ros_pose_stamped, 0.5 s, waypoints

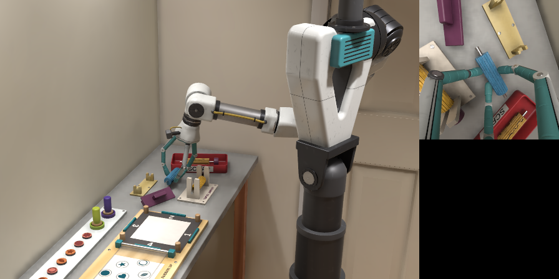R 622 -71 32, 25 13 -96, 82 -56 14, 30, tips 0 -20 198, 21 12 199, -17 9 198. Base. Camera -744 1155 898, 65 -66 -37, -71 -70 1
pose: {position: {x: 0.6217, y: -0.0713, z: 0.0320}, orientation: {x: 0.871, y: 0.470, z: 0.143, w: 0.003}}
gripper: {position: 0.0295}
thumb: {thumb_x: 0.0000, thumb_y: -0.0198, thumb_z: 0.1984}
index: {index_x: 0.0209, index_y: 0.0123, index_z: 0.1991}
middle: {middle_x: -0.0174, middle_y: 0.0086, middle_z: 0.1985}
base: {forward: 0.0000, left: 0.0000, turn_left: 0.000}

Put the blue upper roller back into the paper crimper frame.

pose: {position: {x: 0.5536, y: -0.0780, z: 0.1065}, orientation: {x: 0.859, y: 0.463, z: 0.220, w: 0.004}}
gripper: {position: 0.0126}
thumb: {thumb_x: 0.0000, thumb_y: -0.0113, thumb_z: 0.1961}
index: {index_x: 0.0067, index_y: 0.0026, index_z: 0.1951}
middle: {middle_x: -0.0049, middle_y: 0.0043, middle_z: 0.1954}
base: {forward: 0.0000, left: 0.0001, turn_left: 0.000}
